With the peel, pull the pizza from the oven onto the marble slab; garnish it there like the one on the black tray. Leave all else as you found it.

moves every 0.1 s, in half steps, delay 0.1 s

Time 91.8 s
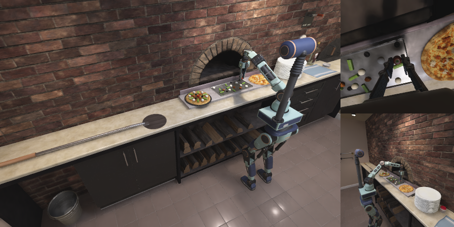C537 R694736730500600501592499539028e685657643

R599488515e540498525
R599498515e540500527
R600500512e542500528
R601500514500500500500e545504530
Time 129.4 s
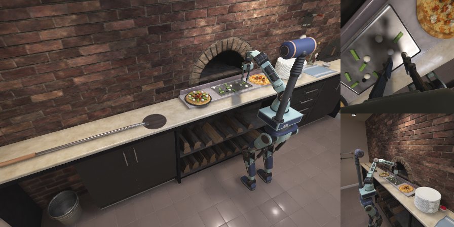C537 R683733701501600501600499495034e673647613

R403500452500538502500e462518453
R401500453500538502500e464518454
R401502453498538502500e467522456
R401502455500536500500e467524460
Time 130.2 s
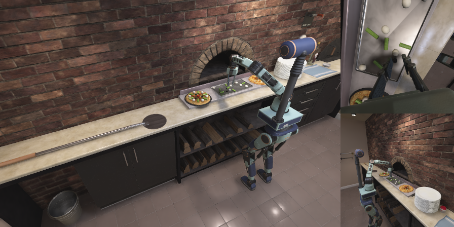C537 R641735681501600500583500445034e658657594

R485524495500508502500
hold
R500500500
hold
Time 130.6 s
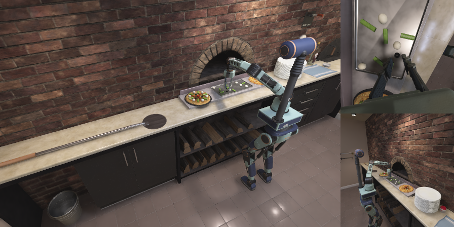C537 R637739680500600501580500440034e656659594

R500504500
R500518500
R502532500
R502536500
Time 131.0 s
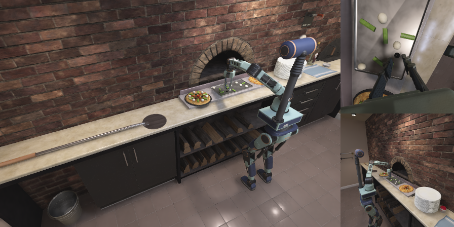C537 R637742680500600500580500440034e656660594

R500532500
R500522500
hold
hold
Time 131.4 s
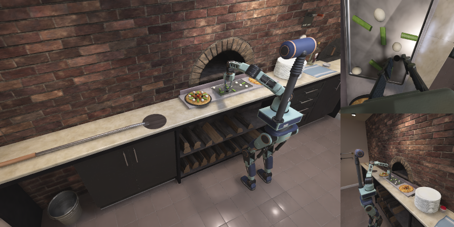C537 R638748680500600500580500440034e655661594

R500500500500500500482
hold
hold
hold
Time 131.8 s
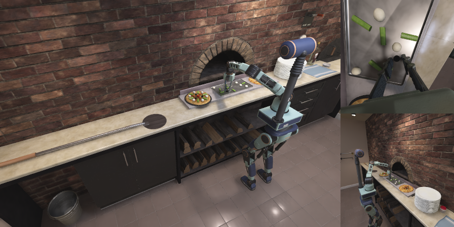C537 R638748680500600500580500440023e655661594

hold
hold
hold
hold
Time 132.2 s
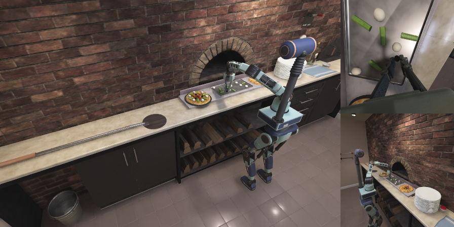C537 R638748680500600500580500440018e655661594

R500480500
R507458503
R525440511e515480505
R546434523e519476514
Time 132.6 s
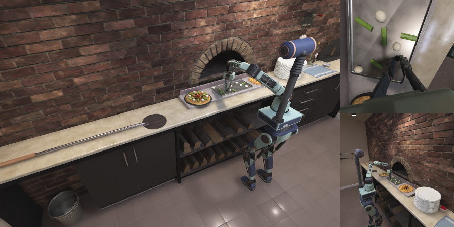C537 R639742680500600500580500440018e657658594

R568450535e524476526
R588474543e524478536
R597492546e521484543
R597498548e522488547
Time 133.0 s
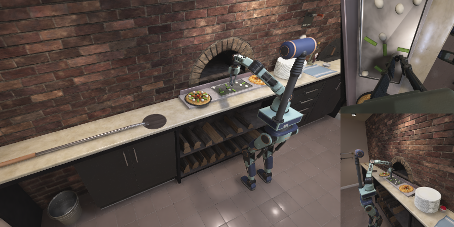C537 R655733688500600500580501440018e662653601

R597500548e522492549
R598500550500500498500e523492552
R597500548e524494556
R597502548e526498556
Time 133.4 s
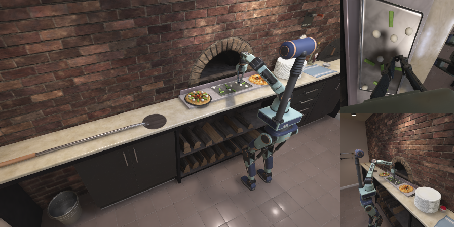C537 R676733698500600500580500440018e667651613

R597500548e528502558
R597500548e531502561
R597500548500500500500e535504562
R595500548e537508562
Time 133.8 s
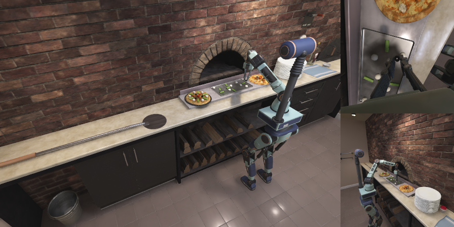C537 R698733708500600500580500440018e675652626

R597500548e541512563
R595500546e543512561
R597502548e548516564
R595506548e552520563
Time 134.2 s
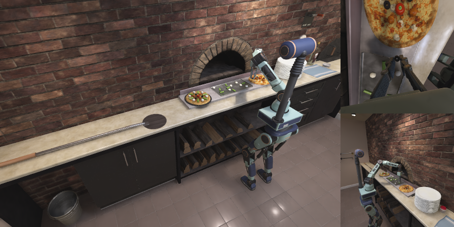C537 R719733719500600500580500440018e685655641

R588524543e549526559
R577542535e541530553
R549552523e524526538
R520548510e506518519
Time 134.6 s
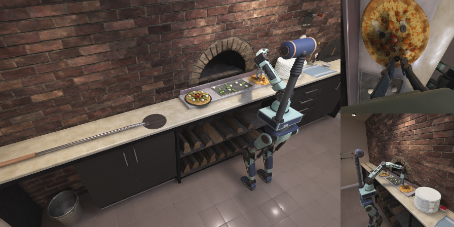C537 R738739727500600499580500440018e694661652

R505530503e495512507
R500512500502500500509
hold
hold
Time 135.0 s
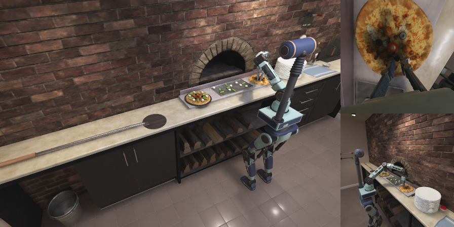C537 R739745728500600500580500440020e693663653

hold
R500500500
hold
hold
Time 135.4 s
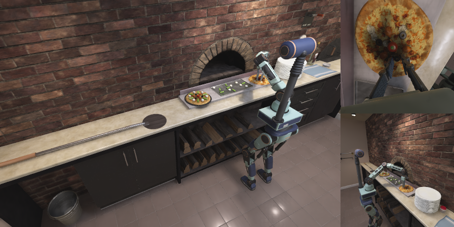C537 R739745728500600500580500440027e693663653

R498482498
R491464496500498500514
R472450483500488500500
R451448469500476500500
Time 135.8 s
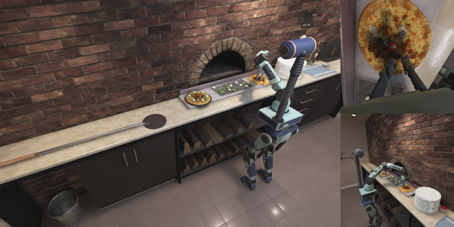C537 R738740727500600501581500441029e693659650

R434460456500470500500
R425480450498466500500e461468439
R423496450498464498500
R421500453498464498500
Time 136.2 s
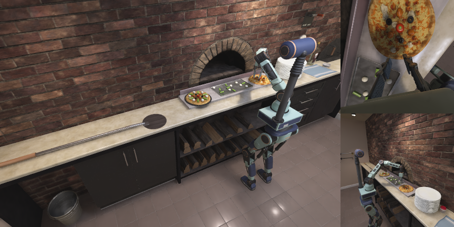C537 R723733718500600501593500462041e685651636

R423498450498464500500
R423500450498464500500
R423510450500466500500e480482443
R425518452500468500500e479488447
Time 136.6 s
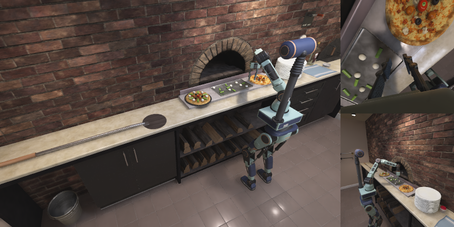C537 R706733707500600500599500489041e681645622

R446526466498476500500
R472532481498484500500
R491522494
R498508498500498502500
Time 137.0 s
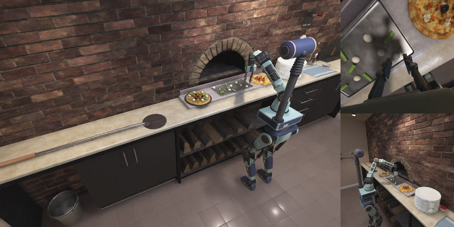C537 R696739701501600500600499505041e678644618

hold
R500500500
hold
hold
